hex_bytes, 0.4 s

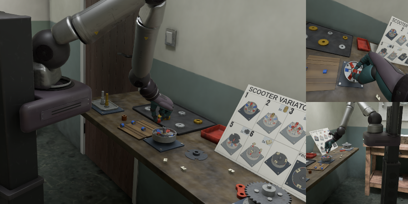R 58 515 1293, -9 96 26, 94 0 34, 2, tips 16 34 124, 16 57 125, 7 45 63, -10 42 56, -22 42 51. Base. Camera 624, 2 33 94, 100 -7 0

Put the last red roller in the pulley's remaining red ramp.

6EE9048F788B7385C5FFC800800800800800800800800800800800800800800800800800800
